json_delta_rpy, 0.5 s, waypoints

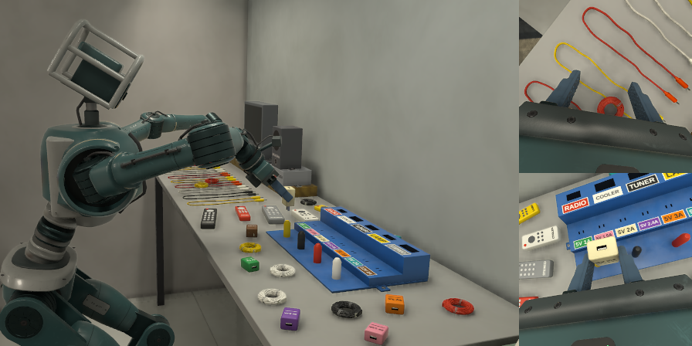R 533 -133 135, 70 0 -72, -1 -100 0, 37. L 423 727 75, -23 40 -89, 87 49 0, 75. Base. Camera 98 -1435 463, 26 95 -19, 96 -26 2

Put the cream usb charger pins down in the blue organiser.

{"right": {"position": {"x": -0.2, "y": -0.3, "z": 0.1}, "rotation": {"roll": 0.0, "pitch": -0.1, "yaw": 0.0}, "grip": 0.00}, "left": {"position": {"x": -0.2, "y": -0.3, "z": 0.5}}, "base": {"forward": 74.6, "left": -62.9, "turn_left": 2.3}}
